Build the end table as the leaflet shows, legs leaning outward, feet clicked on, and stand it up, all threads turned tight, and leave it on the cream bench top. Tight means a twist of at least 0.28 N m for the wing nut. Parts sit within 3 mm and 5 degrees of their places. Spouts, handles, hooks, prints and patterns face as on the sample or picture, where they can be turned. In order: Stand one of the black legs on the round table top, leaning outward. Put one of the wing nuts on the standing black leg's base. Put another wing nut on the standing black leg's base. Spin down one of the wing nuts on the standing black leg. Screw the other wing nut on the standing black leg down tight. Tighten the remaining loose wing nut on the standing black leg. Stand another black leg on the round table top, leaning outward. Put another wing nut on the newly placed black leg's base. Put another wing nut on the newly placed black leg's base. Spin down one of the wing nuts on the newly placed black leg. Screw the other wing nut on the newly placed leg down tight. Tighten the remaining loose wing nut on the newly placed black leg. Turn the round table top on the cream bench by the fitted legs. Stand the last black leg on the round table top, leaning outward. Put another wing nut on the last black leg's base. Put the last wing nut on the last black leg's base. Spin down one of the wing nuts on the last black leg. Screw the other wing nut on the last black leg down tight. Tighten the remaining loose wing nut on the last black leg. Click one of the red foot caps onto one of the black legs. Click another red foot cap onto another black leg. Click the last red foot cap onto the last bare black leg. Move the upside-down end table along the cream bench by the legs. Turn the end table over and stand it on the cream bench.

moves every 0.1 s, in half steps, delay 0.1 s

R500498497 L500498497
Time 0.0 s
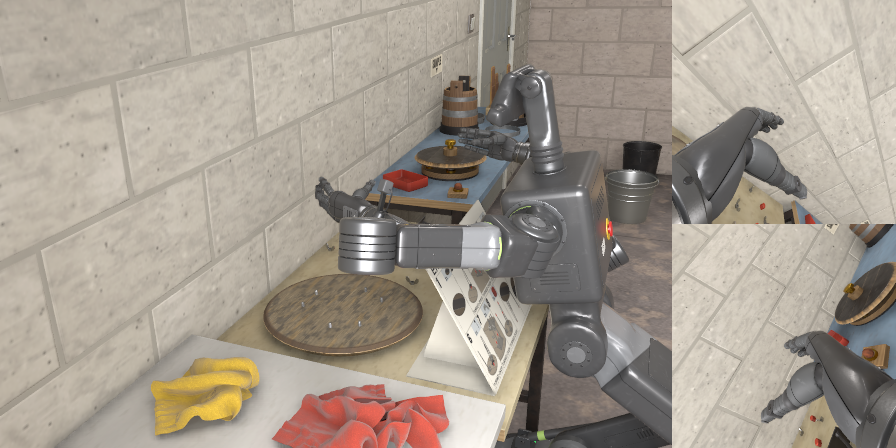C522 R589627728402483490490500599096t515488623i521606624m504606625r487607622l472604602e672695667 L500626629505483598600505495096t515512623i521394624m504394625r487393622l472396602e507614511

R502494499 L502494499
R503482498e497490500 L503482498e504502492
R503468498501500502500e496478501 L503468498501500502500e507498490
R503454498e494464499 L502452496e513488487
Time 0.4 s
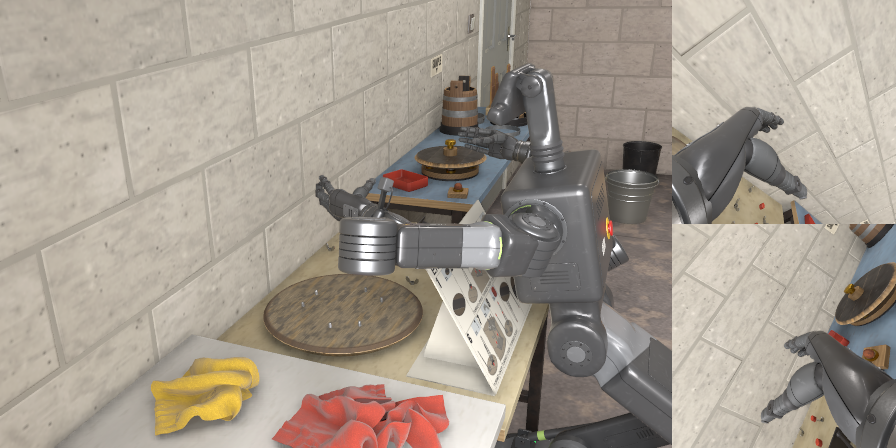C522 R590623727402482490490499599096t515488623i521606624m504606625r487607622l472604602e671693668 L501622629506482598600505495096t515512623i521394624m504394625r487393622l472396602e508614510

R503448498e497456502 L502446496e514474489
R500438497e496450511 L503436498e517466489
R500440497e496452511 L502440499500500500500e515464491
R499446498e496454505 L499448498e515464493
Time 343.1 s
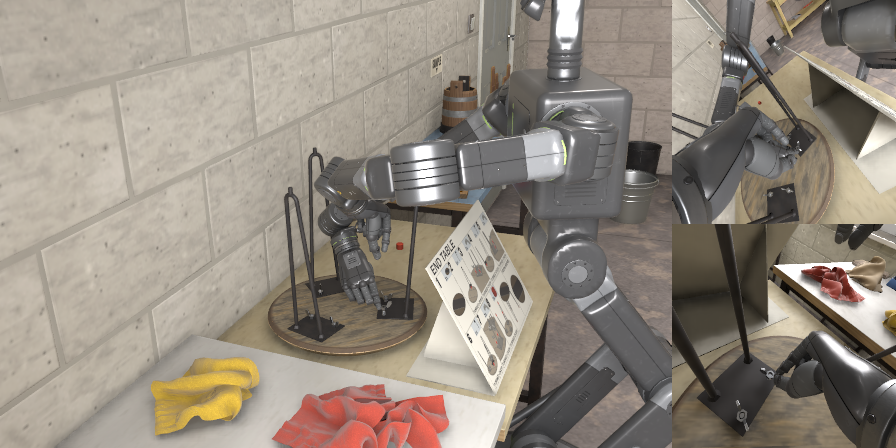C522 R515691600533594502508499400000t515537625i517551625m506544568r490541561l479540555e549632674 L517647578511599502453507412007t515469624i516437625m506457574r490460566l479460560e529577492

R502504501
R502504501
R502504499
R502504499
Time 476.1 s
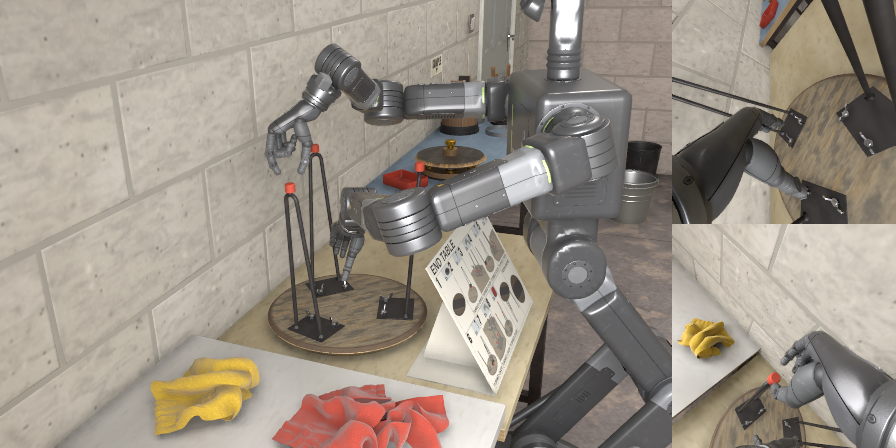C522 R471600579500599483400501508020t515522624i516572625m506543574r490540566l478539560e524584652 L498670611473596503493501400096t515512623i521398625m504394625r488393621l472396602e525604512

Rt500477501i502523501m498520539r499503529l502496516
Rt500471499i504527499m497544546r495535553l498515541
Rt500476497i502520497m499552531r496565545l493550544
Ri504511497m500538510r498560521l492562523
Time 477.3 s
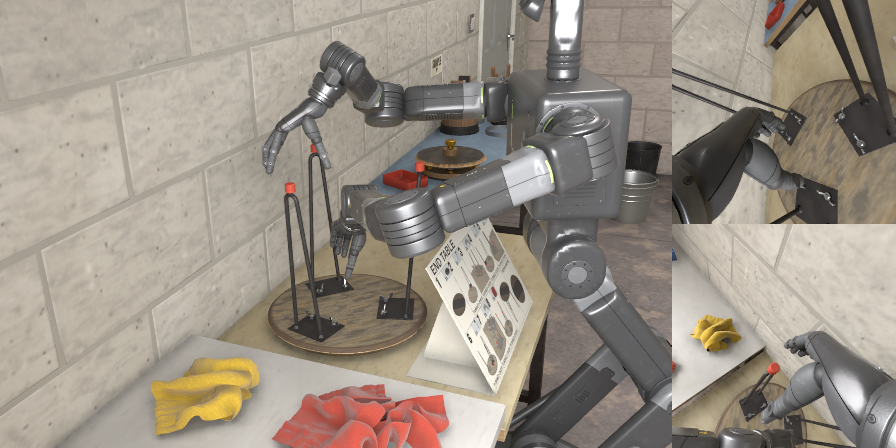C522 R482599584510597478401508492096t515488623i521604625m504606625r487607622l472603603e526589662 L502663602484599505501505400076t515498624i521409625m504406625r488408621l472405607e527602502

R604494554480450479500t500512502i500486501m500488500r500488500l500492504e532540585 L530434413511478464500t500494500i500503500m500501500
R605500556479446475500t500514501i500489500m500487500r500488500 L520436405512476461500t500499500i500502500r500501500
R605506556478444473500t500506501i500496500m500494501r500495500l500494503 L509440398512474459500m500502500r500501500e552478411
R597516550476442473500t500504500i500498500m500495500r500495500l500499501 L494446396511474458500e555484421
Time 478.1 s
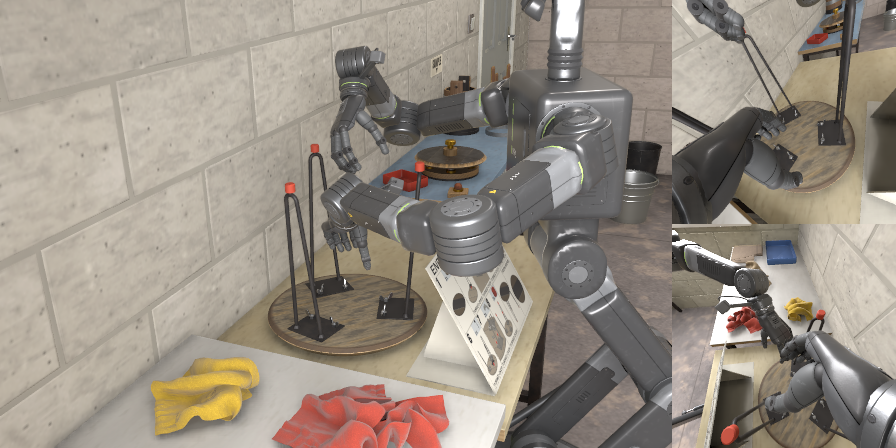C522 R517606602557579476438522425074t515501625i521590626m504591625r487591622l473589609e540609684 L503643566530593523538511408070t515496624i521411625m504410625r488410621l472408608e545596473

R534578518478442473500t501526499i500487500m500493500 L441470421512476459500
R524588512478442473500t500498499i500502500m500501500 L427474447512476459500
R517598508476442473500t500490499m500503500e505548465 L416478473512476459500
R518598505479448477500e502534468 L406484505510476462500
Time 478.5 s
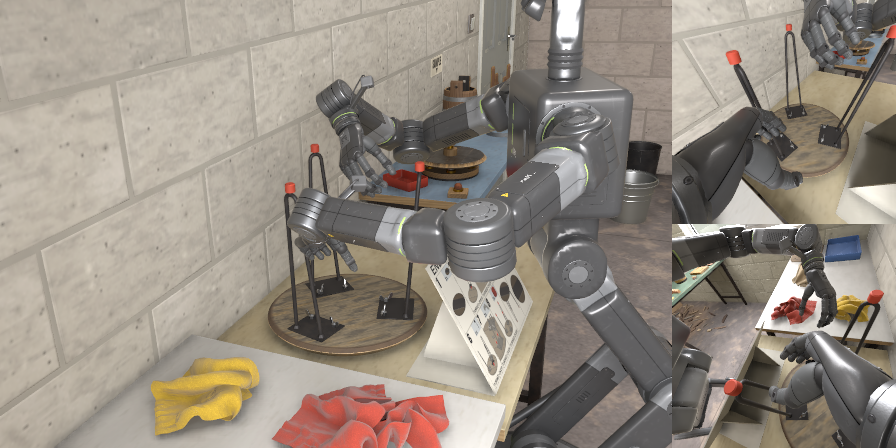C522 R523621605576564491475517405065t515509624i521587626m504589625r487590622l473588609e543620679 L490638554548580537554506416070t515496624i521411625m504410625r488410621l472408608e544597475

R522592506483456482500e501520481 L400488529509478464500
R530572504489470489500e506514492 L399490546509478466500
R535550505492484494500e512516505 L403494554508480469500
R530526502498494499500 L422500563508482475500
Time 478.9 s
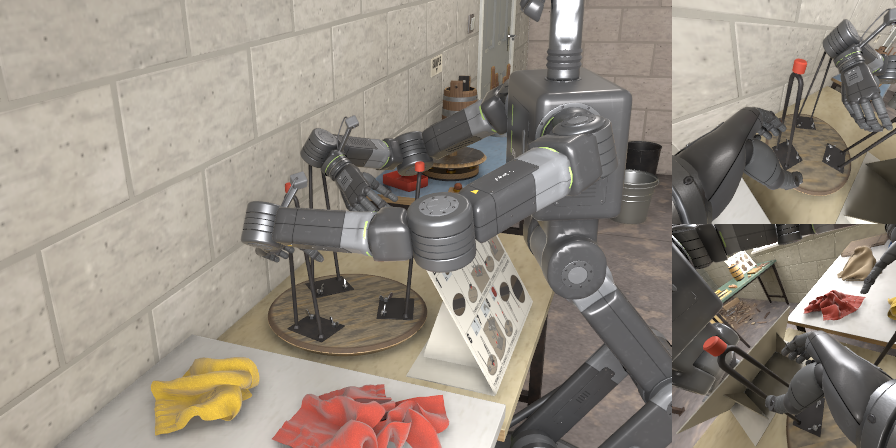C522 R528636606583556503498509400070t515504624i521589626m504590625r487590622l473588609e545624677 L471636561559564549566497425070t515496624i521411625m504410625r488410621l472408608e530599494

R518512503 L449508570505486480500
L481512565503490487500
L506514552
L515510531499496498500
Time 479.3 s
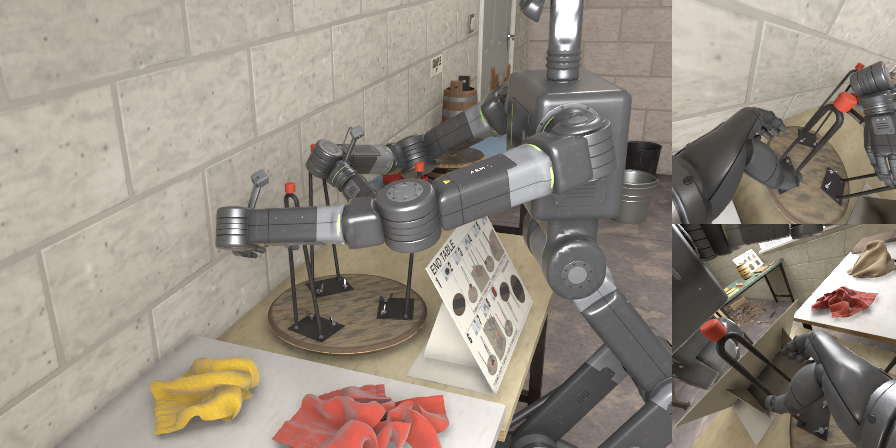C522 R529638607583556504498509400070t515504624i521589626m504590625r487590622l473588609e546625678 L464637573562556555570492429070t515496624i521411625m504410625r488410621l472408608e525601508

L512504515
hold
hold
hold
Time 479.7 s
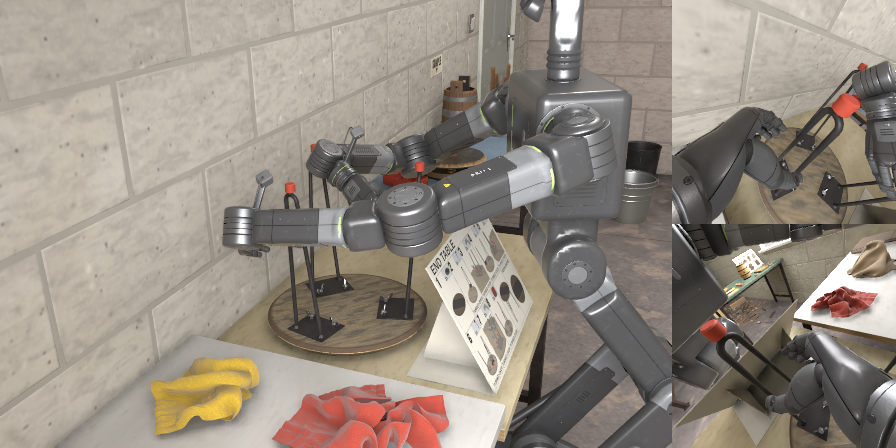C522 R529638606583556504498509400070t515504624i521589626m504590625r487590622l473588609e546625678 L466638576562556555571491430070t515496624i521411625m504410625r488410621l472408608e525602507

hold
hold
hold
L502498501
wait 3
R513506501 L510504508e501498498
R523514502 L518512514e504504491
R536522503 L527520522e508510485
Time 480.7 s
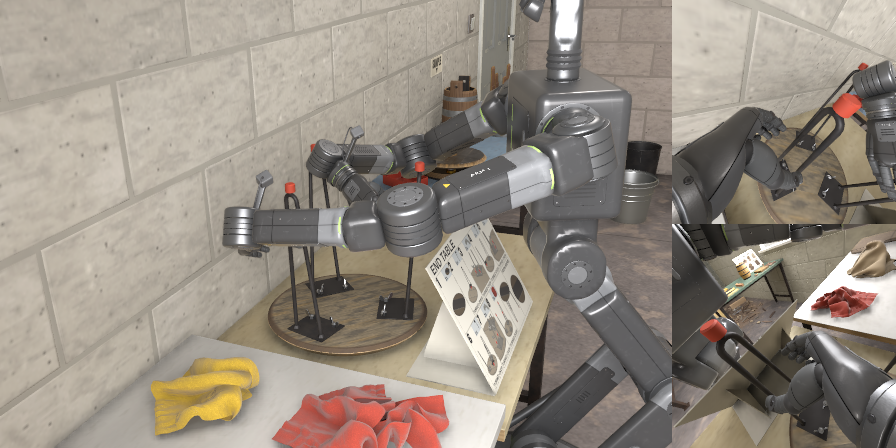C522 R531639606583556504498509400070t515504624i521589626m504590625r487590622l473588609e547626679 L467639577562556555571491430070t515496624i521411625m504410625r488410621l472408608e526602506

R542526503 L532526526
R542526503 L532524526
R538524502t500505500i500498500m500497500r500497500l499500500 L527522524t500497500i500504500m500503500r500503500l500506501
R530516502t500511500i500492500m500492500r500492500l499494500 L521516517t500491500i500509500m500508500r500509500l500512501
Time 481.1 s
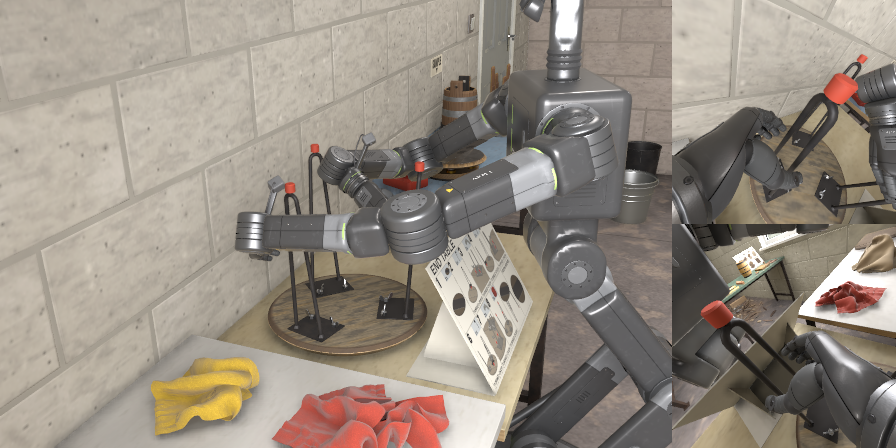C522 R539644607583556504498509400069t515505624i521589626m504589625r487590622l473587610e552629682 L472644582562556555571491430069t515495624i521412625m504411625r488411621l472410609e528605503

R523512502t500514500i500489500m500488500r500488500l499491500 L516510514t500488500i500513500m500512500r500512500l500514501
Rt500512500i500489500m500488500r500488500 L510506508t500489500i500513500m500512500r500512500l500512500
Rt500510500i500488500m500488500r500488500l500492499 Lt500490500i500512500m500512500r500512500l500512500
Rt500509500i500488500m500488500r500501500l500491499 Lt500502500i500512500m500512500r500499500l500511500
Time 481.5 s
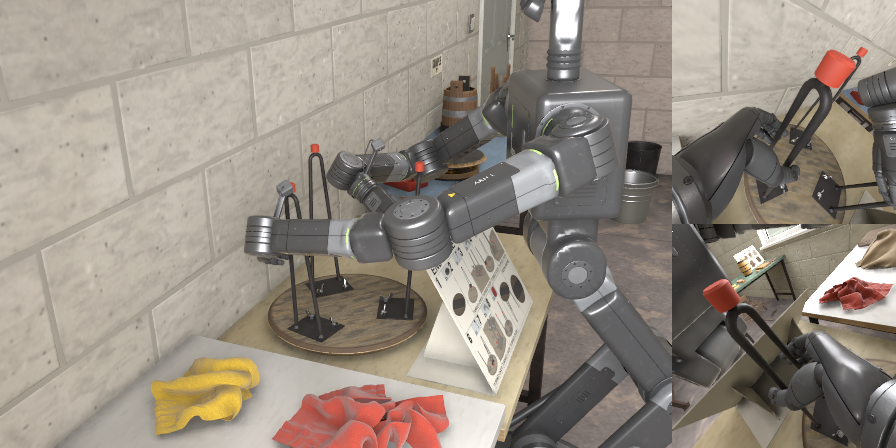C522 R541646607583556504498509400042t515519624i521577626m504576625r487578622l472578610e554631683 L474646584561556555571492430044t515484624i521426625m504424625r488421622l472426609e528606503

Rt500496500i500487500m500488500l500489500 Li500511500m500512500l501506500
Rt500498500i500490500m500491500r500499499l500491500 L504500501500500500500i500510500m500513500l501506500
Rt501515497i500495498m500499499l501499500 L504498499t500482497i500506498m500504498r500502500l500502500
Rt502532491i500489495m501498497r500496499l501497499 Lt502464491i500513495m500507496r500504500l500503500
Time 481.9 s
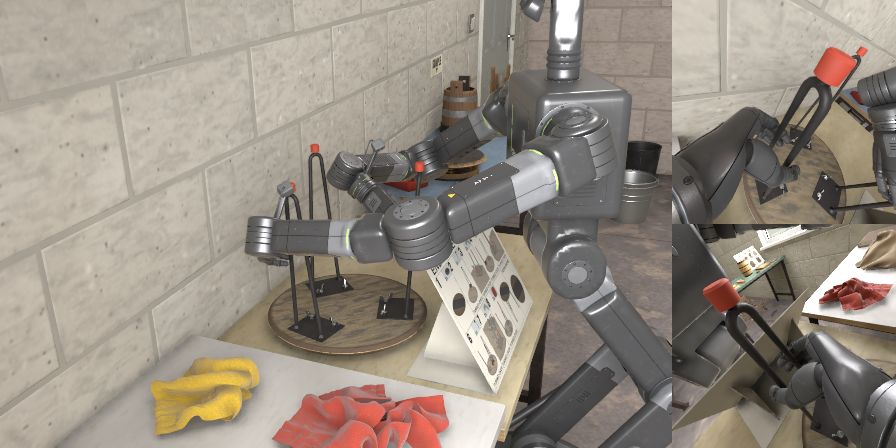C522 R541646607583556504498509400028t516521624i521563626m504563625r487579622l472567609e554631683 L474646584561556555571492430030t515483624i521440625m504436626r488419621l473436609e528606503

Rt504541484i499483492m501494496r500494499l501497499 Lt504455484i499518492m501510494r500506499
Rt503536486i499485494m500493497r501492499l500498500 Lt504461486m501511495r500508499
Rt504534486i499485494m500491497r501491499l500499500 Li499515494m500511496r500509499l500502500
Ri500486495l500499500 Lm500509498
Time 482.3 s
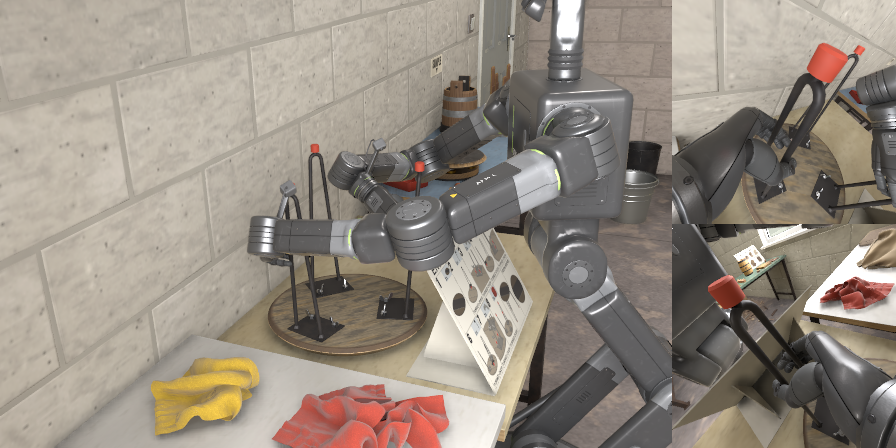C522 R542646608583556504499509400016t515529622i520559622m504560623r488577621l472565609e554631684 L476646584562556555570492429018t515475623i521444622m505439623r487418622l472439609e528606502

Rm500493498r500492499 Lm500508498r501510499
Ri500487496m500494498 Li499513495
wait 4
R497496503 L493496504
R499494513t505533487r500492498l500499500 L496494516
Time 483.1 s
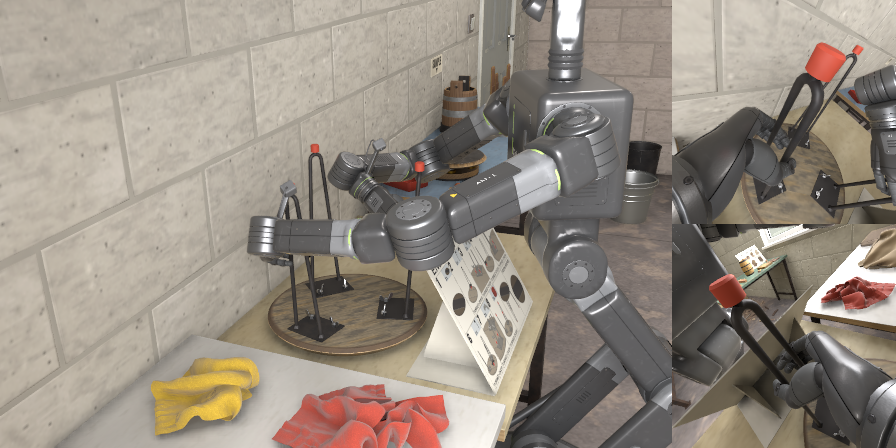C522 R542646608583556504499509400014t515530621i521559622m504561623r488577621l472564609e554631684 L476646584562556555570492429018t514475623i520445622m505440624r488419622l472439609e528606503

R504492530 L501492533
R507490550 L504488551i500510497m500505498r500510498
R514488575 L510488574i501507498r500509498e488492526
R523490591498500501500 L516488589i501508497m499500500r499508498e486490533
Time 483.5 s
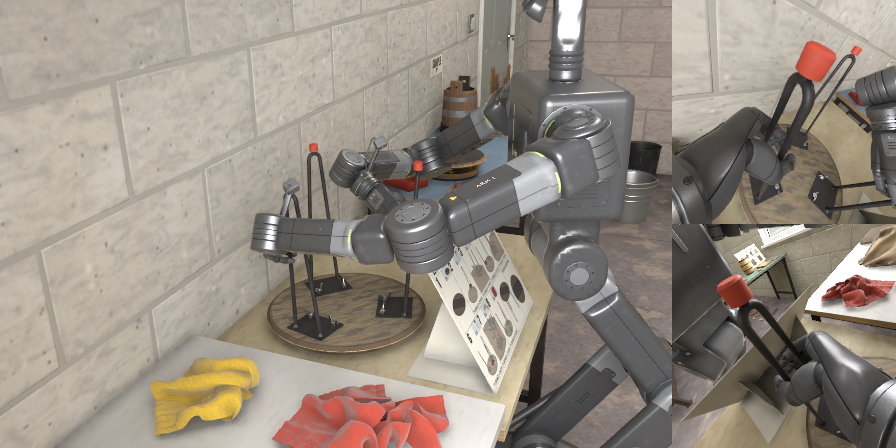C522 R544644616583556504499510400002t517541619i521559622m504556621r488572620l472563609e557629689 L478645593561556556571492430000t518461619i521450621m505446622r488431620l472440609e528606504

R529494598t503521491i500487497m500498500r500494499l500499500 L521490594t501477491i500508496m500500499r499502501e487492537
R537496596t502515494r500494499l501500500 L528490594t501478491i499515494m500506499r500501501l501504500e488498539
R542498592t501513495m500502501r500493499l502500500 L534490592t501478491m500507499r500502501l502506500e488498541
R547498589i499486495m500500499l503501500 L537490591i500516493r500503500e490498540
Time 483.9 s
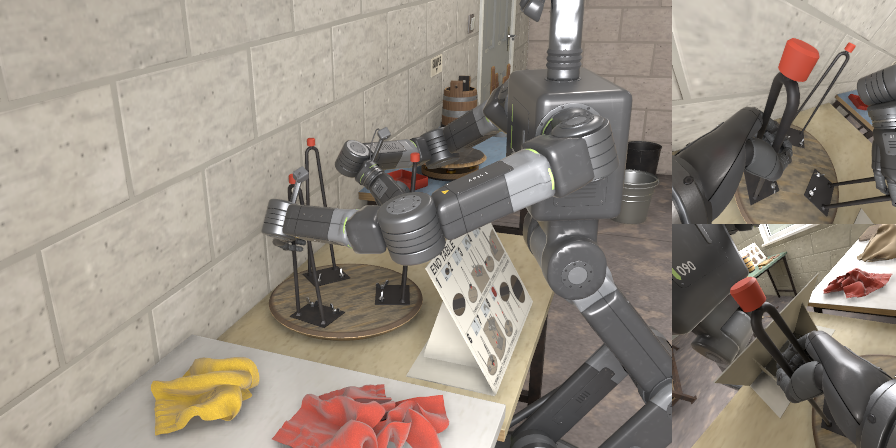C522 R547644631583556504498510401000t518545617i521558623m504556622r488567619l471560608e567625701 L482645606561556556572492431000t516459619i518450622m504450621r488433620l472444609e526606510

R551498588t500512495i499485494r500495499 L541492590t502477490i501516493r500503500l501503500e489496542
R552498585t500510496i499485494l504503501 L544492592r500503500
R554498585t501514495i498481493m500495500r500496500l504502500 L548492593r500503500
R556498584i498481493l505502500 L550492592t503476489r500503500
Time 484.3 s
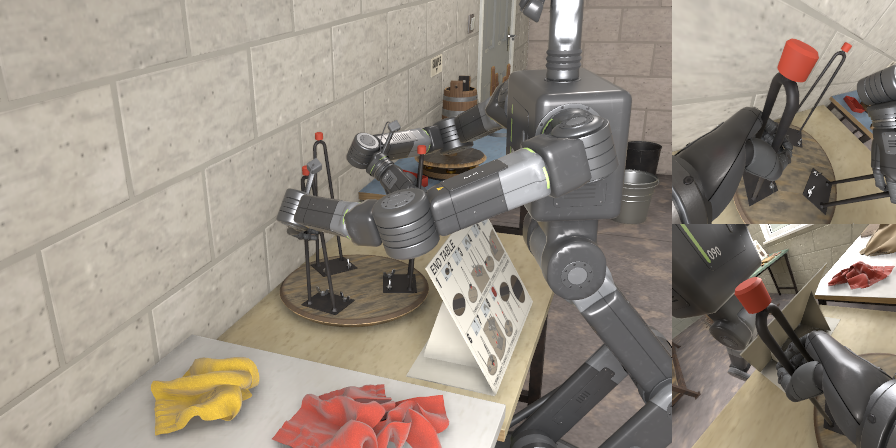C522 R555644646583556504497511401000t517547617i524554622m504554621r488563619l471557608e578618711 L489645621561555557572492431000t516460620i520451623m504452621r488437620l473447609e524606516

R560498581t501515494m500495500r500497500l505502500 L553492589499500502500r500503500
R561498579i495489495r500496499 L555492587r500503499e488482547
R564498576494496500500i498487495m500498499r500495499 L558492584i499515491r500503499
R566498575i499485494 L560492583r500503499
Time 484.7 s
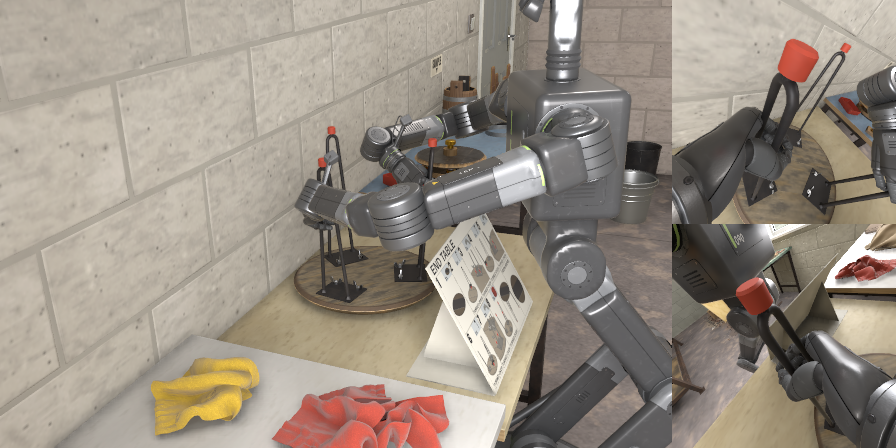C522 R565644662583556505498511401000t515546618i521554623m504551621r488560619l472555607e590609718 L499645637561555557572492431000t515460620i520452622m504452621r488439620l473447609e523604523

R568498573 L563490580i499515492
R571498572 L565490580
R573498569t503515494i496488495m500497498 L567490577
R574498565 L566490575t503477490
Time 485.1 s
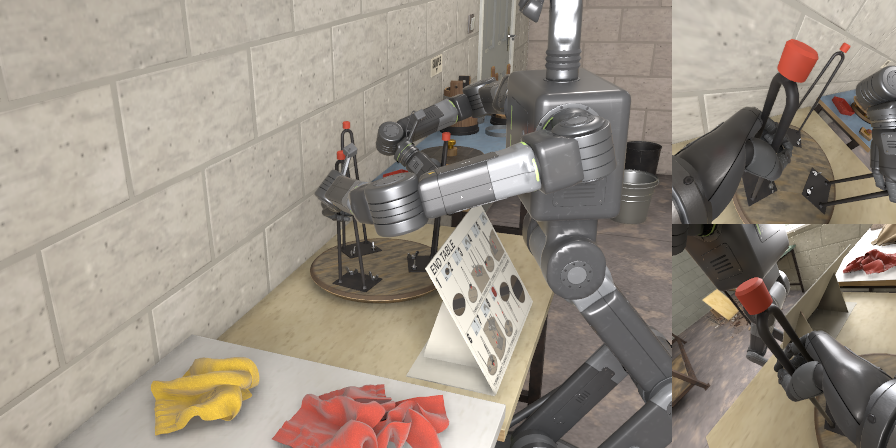C522 R575644673583556505498511401000t515546618i523553623m504551621r488560619l472554607e601594723 L509645648561555557572492431000t515459619i520451622m504452621r488440620l473447609e522602531

R575498562 L567490571e493450564
R577498562496496501500 L570492568e496448568
R577500560t504514494m501497498l505504501 L570494566m500501499r500503499e500454566
R576502556 L569496562497500503500e503460565
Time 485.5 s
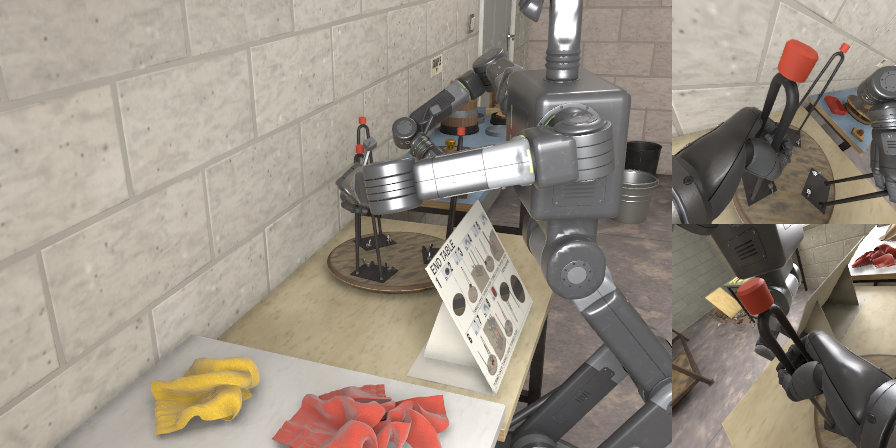C522 R588644686583556506499511401000t515546618i520554623m504550620r488560619l472554608e607575724 L522645661561555557572492431000t515459620i520451622m504452621r488440620l473447609e521596541

R569504547t504514495i500485494 L563498555t504478490e505460565
R560506537 L554498545e506458561
R549506528 L543500536e507462550
R539508520t504514495i499487495m500496498l505503500 L533500528e507470540
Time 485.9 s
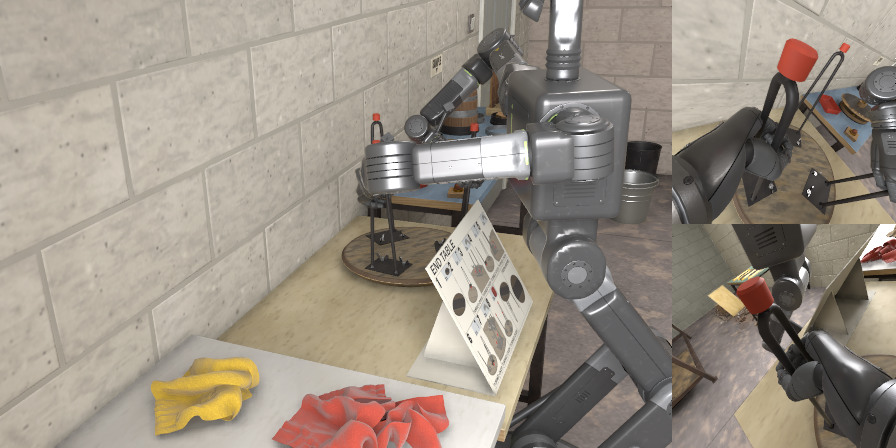C522 R595644692582557506500510401000t515545619i521554623m505550620r488559619l473554608e609565723 L530645667561555557572492431000t515459620i520451622m504452620r488441619l473447609e522591549

R530506512t504522488i499484493m500499500r500500501l500505501
Lt503478491
L511502511
Rl500503501 Lr501503499
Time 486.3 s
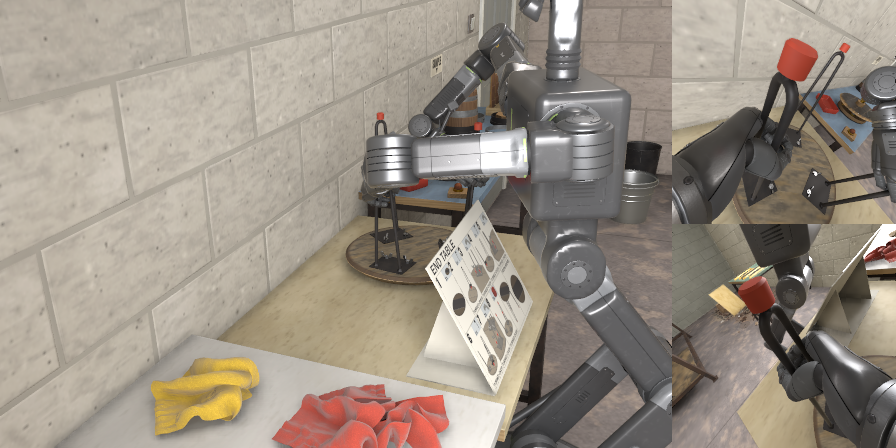C522 R597644693582557506500510401000t515547617i518555623m505551621r488560620l473554608e609563722 L531645668561555557572492431000t515459620i520451622m504452620r488441619l473447609e522590551

Li499516491
R504500501500500500500 L504498501500500500500
hold
R504500501 Li499516492m500502499
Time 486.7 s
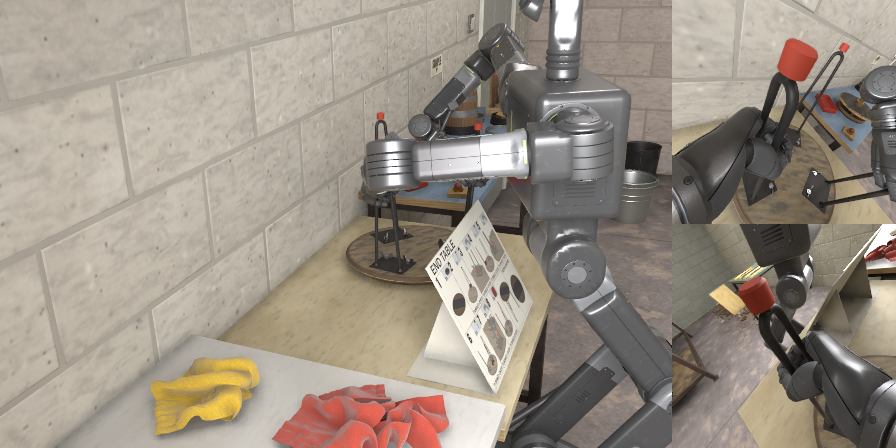C522 R597644693582557507500511401000t515547617i518555623m505551621r488560620l473555608e609564722 L531645668562554557571492430000t515459620i521451622m504452620r488441619l473447609e522593549

hold
hold
R501498498500500500500 L501498498500500500500
Lt504480491i499517491m501503498
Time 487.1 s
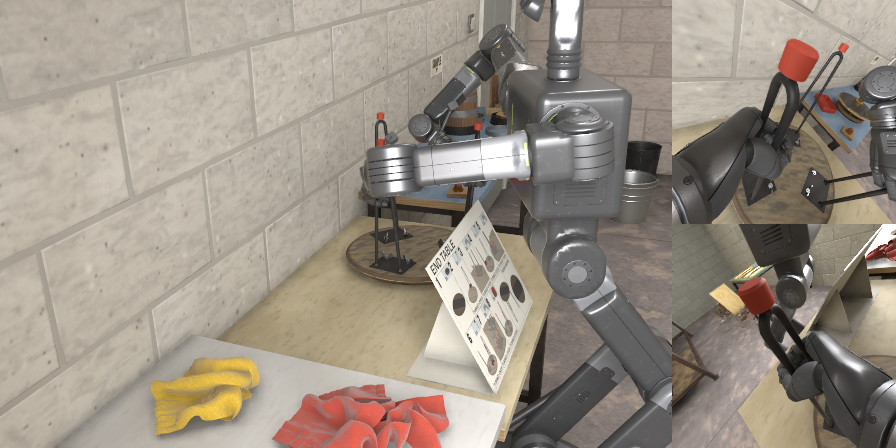C522 R597644693582556507501511401000t515547617i518554623m505551621r488560620l473555608e609564722 L531645668563554556570492429000t515459620i520451623m504452620r488441619l473447609e522595548

Rt504519489i501484493 Lt504481491i499516491
Rt504518488i501485493 L501498498t503481491
Rt503514492i503487494m500499499l500501500 L502498499t502485493i499512494
R508502500498502499500t501505497i503496499m500499500l500501500 L505500505497496503500t500496498i500503499m500501500r500501500
R513506503496502499500t500497500i500503502m500501501r500501500 L507500511495496505500t499503500i500497501m500499500r500499500e501444533
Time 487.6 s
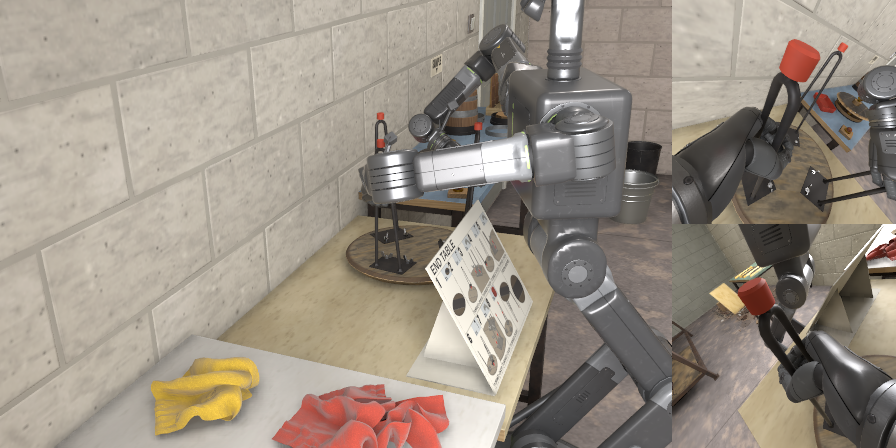C522 R597644693582557507501511401000t515547617i520554623m504551621r488560620l473554608e609564722 L531645668563554556570492429000t516460620i521451623m505453620r489442619l473447609e522595548

R515508502t499497500i498504502m500502501r500502500l500502500 L509500510t499503500i500496501m500498500l500498500e502450537
R513506503496500499500t499497500i499503500m500503500r500503500l499503501 Lt500503499i500496500m500497500r500498500l500497500e503468526
Rt499498500i500502499m500503500r500503500l499504501 Lt500502500m500497500r500497500l500497500e502478516
Rt499492503i499505500m500508501r500506501l500512501 L506500507499498502500t500505501i500494500m500493501r500494501l500494500
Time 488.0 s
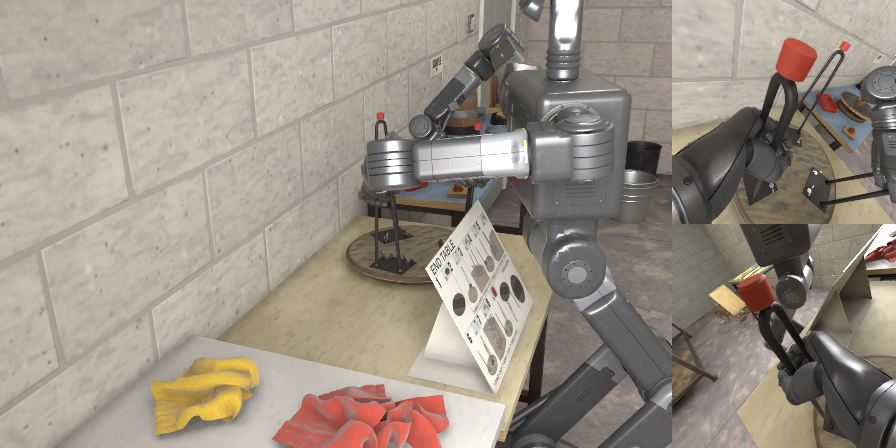C522 R597645693582557505500509400000t515543617i519560624m504554621r488563620l472554608e609564722 L531645668561555557572492431001t515464619i522446623m505450620r489439619l473445609e522591550

Rt500480507i500513501m500515503r500512501l501522501 Lt501514504i500483502m499484504r500487502l499483500
Rt501470507i501519501m500517503r500514501l501526501 Lt501523504i499475501m499480504r499483502l501476500
R510502497t501474504i502522499m500518502r500515501l503534500 Lt501529503i499470500m499479504r499482501l501465498
Rt500480501i503523497m500519501r500517501l506540496 Lt501529499i498470497m500481502r499481500l501458496
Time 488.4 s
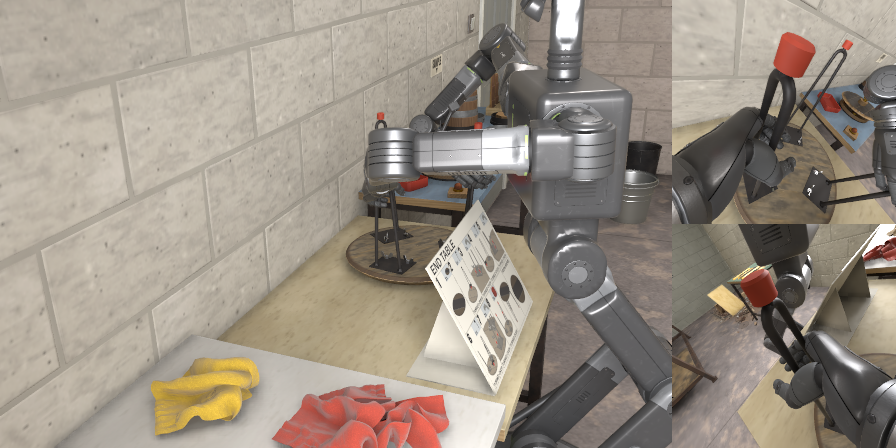C522 R597645694582557505498511401042t515519624i519580626m504570625r488577621l469562609e609564722 L531646668560556557573490432039t515483624i521425625m504432624r488423621l472440609e522586553

Rt500488500i503519497m500518500r500515500l505540491 Lt500515500i498474496m500481501r500484500l503456491
Rr500508500l508535488 Lt499501500i498484497m500487500r500491500l504462488
Ri501501501r500502500l509530486 Lt499495501i499494499r500498500l506468487
Ri500495502l509530484 Li500502502r500502500l505465483
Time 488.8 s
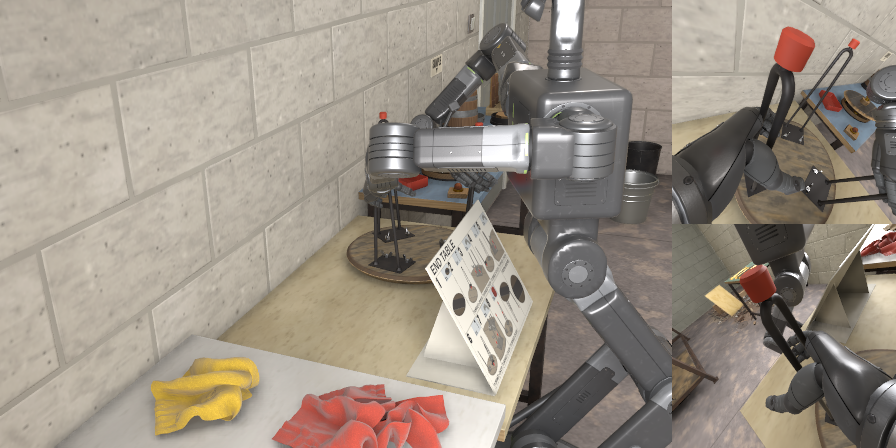C522 R598645695583555505497514401081t515503624i523607621m504591625r488593622l470583611e609563722 L532646669561555556573487433084t515500624i519392620m504410625r488406622l472420611e522587553

Ri499491503l508531483 Lt500498500i500507503m500499500l505464482
Ri498487503l507531483 Li501511504l504463480
Ri498486504l507532482 Li501513504l503463481e502518499
Ri498485504l507533481 Li501514503l504463481
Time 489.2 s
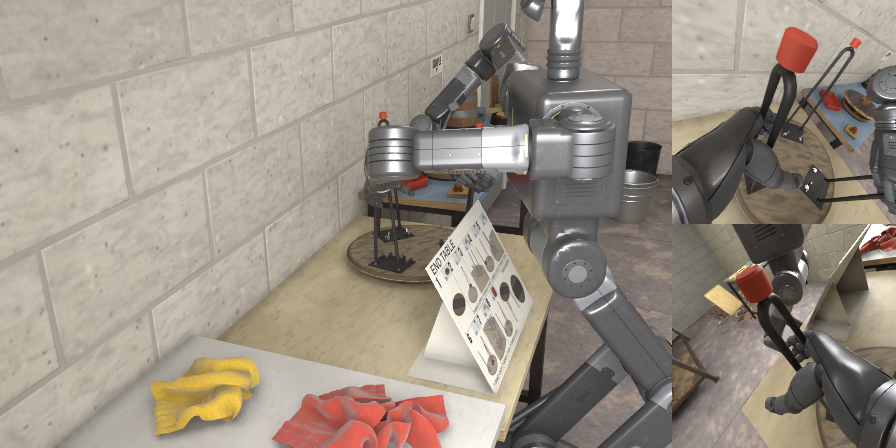C522 R598645695584555505496515401079t515503624i523602623m504591625r488592622l471584610e609563722 L532646668562555556573485433080t515498624i520396623m504409625r488408622l472420611e522588552

Ri498485503 Li501514503l503463481e502520499
Ri498485502 L500492506i501513502l503463481
Ri498487502 Li501512502e502514499
Ri498488502l506536480 L500492506510504514500i500511502l502463481
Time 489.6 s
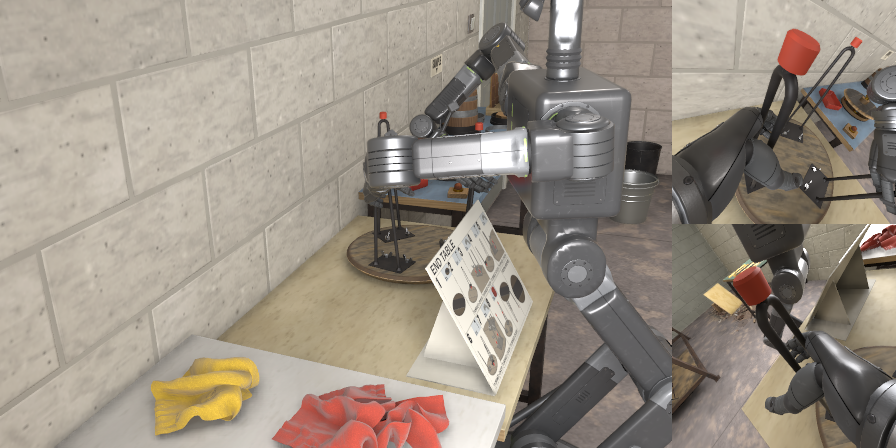C522 R598645695583555506497516401075t515503624i522594625m504591625r488592622l471582611e609563722 L532646668563555555572484433075t515498624i521406625m504409625r488408622l472421611e522591550

L500492506i500510502l502463482
R507498488i499489502l506537479 Li499510501l501461480e503512503
Rl506538479
R507496488 Ll501462482e502518501
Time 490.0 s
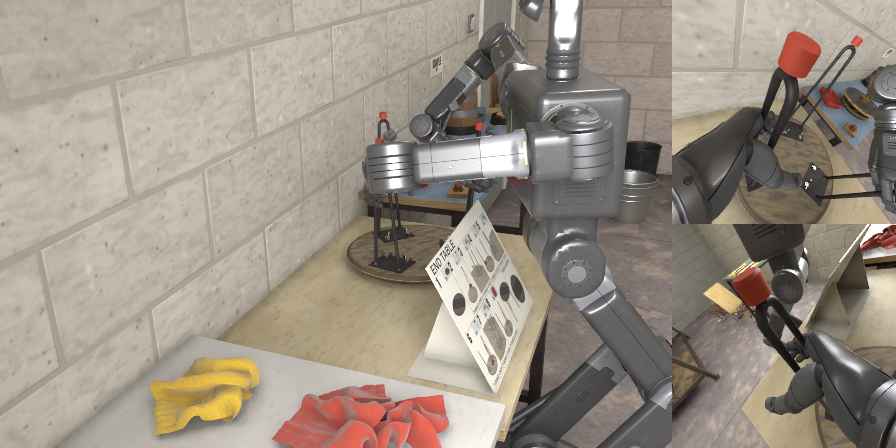C522 R597645695583555507497517401075t515503624i521593625m504591625r488592622l472581611e609563722 L532646668564555554572483433073t515498624i521409625m504409625r488408622l472421610e522594549

Rl505537479 Ll501461481e503518503
Ri499489501l504536480 Ll500461481e504522499
Ll500464483
R505496486i499489501l503536480 L497492505l499464482e504522499
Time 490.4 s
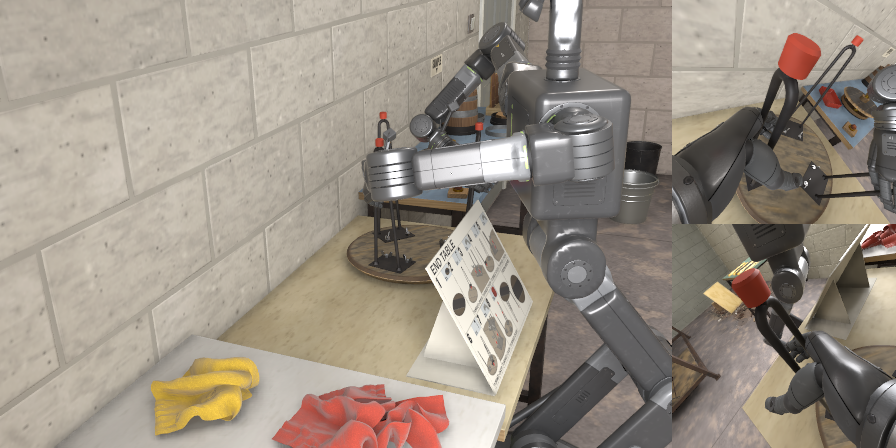C522 R598645695583555507497517402074t515503624i521592626m504591625r488592622l471582611e609563722 L532646668564555554572482432073t515498624i521409625m504409625r488408622l471418611e523597548

R491482482482492503500 L484484494515502517500i500507502l499465483e503534482
R473466476l502536480 L468470480517502516500l498464482e505550465
R445444472484494509500i499491501l502535481 L444452462517500516500l498464482e503542449
R424424471482496517500l501534481 L428436441l500466484
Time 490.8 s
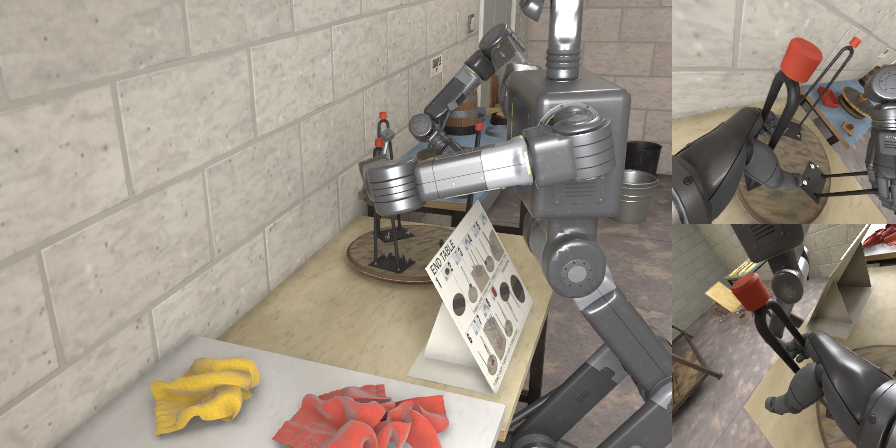C522 R596643695584553509499518402073t515503624i520591625m504591625r488592622l470584610e609564722 L531644667566553553570483431074t515498624i521408626m504409625r488408622l468419611e524606543

R416414475483496530500l502532482 L420426422514496519500l501465483
R420408481482498540500i501490502r500497500l502532481 L431426409i500509501l502465482
R425412475483508544500l502532482 L466438399l503467484
R431418467481518545500 L508454394l504467483e497464391
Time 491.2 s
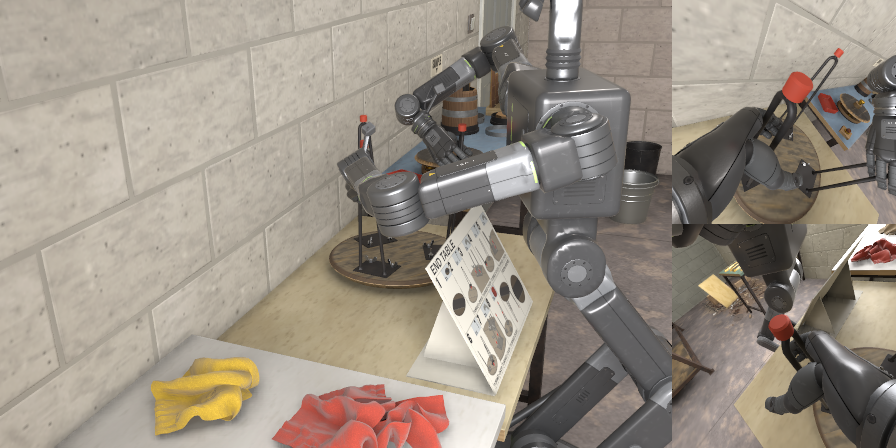C522 R581630691576564511498519402074t515503624i520591626m504591625r488593622l468586610e611562722 L519635652567550555570482431075t515498624i521407625m504409625r488408622l464416610e523605528

R434426456480530539500i501492501r500498500 L545470390i501511501l504467482e506468384
R434430448477536535500i501495500r500498500 L567478395i501513501l506469484e516476386
R440448454483540528500i501503499r499494500l503502499 L561482396i501513501r500501500l507470484e526482389
R445456457485540523500i500507499r500499500l502486510 L553482396l509472484e534482389
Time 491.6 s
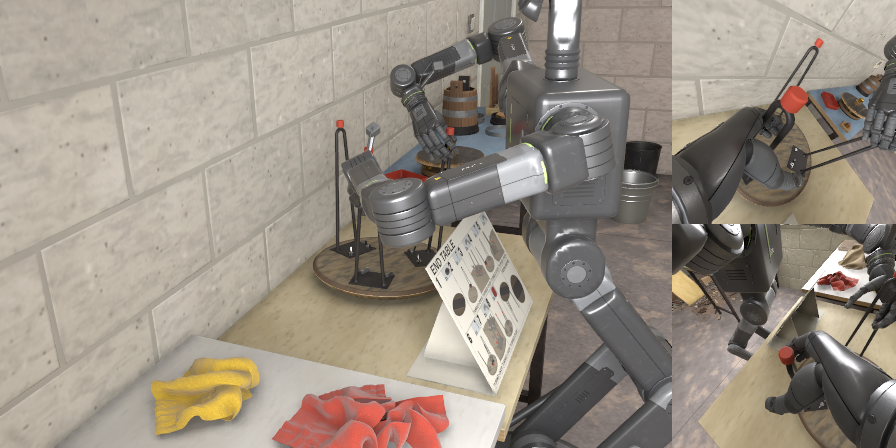C522 R568618683561579493477510403070t515503624i521583627m504591625r488591622l471615595e615558720 L525633631566550556571483432074t515497624i521408625m504409625r488407621l462413609e525601507

R447458457488538518500i500507499r500501500l501484510 L542480395511502524500l509470484e542482389
R449458452490538515500l500489506 L534484383i500510502r500501500l510469482
R448456448494538516500l500494503e518500497 L519484374l510470482
R450456447494540516500i500501500e523518502 L504488372i500510502r500502500l510470483
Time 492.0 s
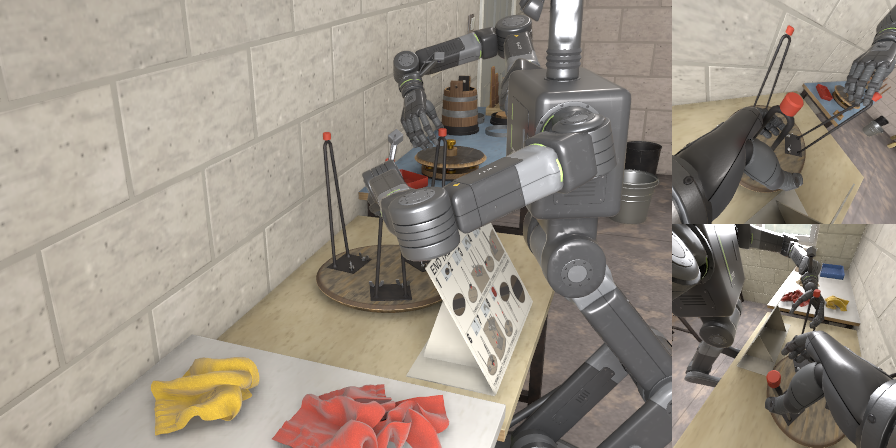C522 R556610674546584472450498414074t515503624i521591625m504591625r488591621l473594607e618557720 L536632611567550555569483430074t515498624i522407625m504409625r488406621l467413610e534600488

R450456445494540516500e522526504 L483486386r500503501l510469482
R451458449492538515500e518524503 L469486409i499513502
R447460452494538514500e511520503 L468488443r499504501l508469481
R448460454494538514500e509520504 Li499514501l508470483
